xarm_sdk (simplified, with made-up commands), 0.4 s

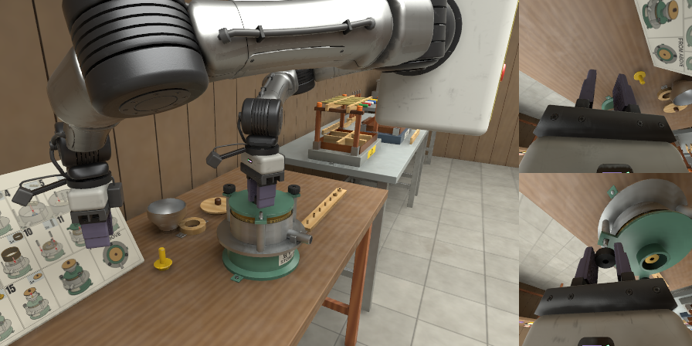R 285 222 209, 1 1 -100, 88 -48 0, 29. L 465 484 189, 0 0 -100, 73 -69 0, 30. Base. Camera -71 789 505, 50 -79 -34, -84 -54 1
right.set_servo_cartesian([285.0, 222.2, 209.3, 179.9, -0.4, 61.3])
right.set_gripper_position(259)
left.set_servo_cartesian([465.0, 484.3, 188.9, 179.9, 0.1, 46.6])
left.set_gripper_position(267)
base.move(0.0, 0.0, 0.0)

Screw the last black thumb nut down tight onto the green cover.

right.set_servo_cartesian([285.7, 223.3, 201.7, 179.6, -0.9, 61.6])
right.set_gripper_position(0)
left.set_servo_cartesian([464.9, 484.0, 188.9, 179.9, 0.1, 46.7])
base.move(0.0, 0.1, 0.0)
